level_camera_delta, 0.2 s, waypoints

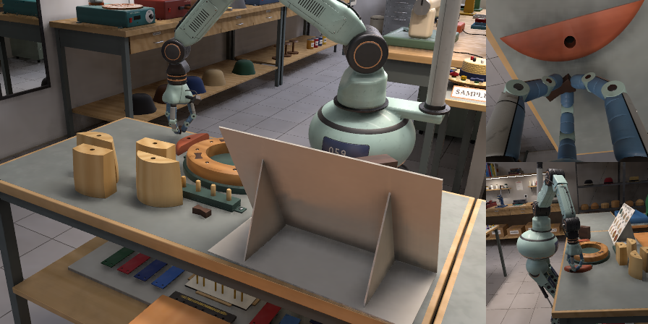R -195 547 1540, 0 100 0, -96 0 -29, 12, tips 0 -15 146, 11 7 145, -11 7 146. Base. Camera 591, 1 39 92, 100 -2 0

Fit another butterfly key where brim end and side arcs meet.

R527474481500496500489t500515492i483490489m517488489 B500500500
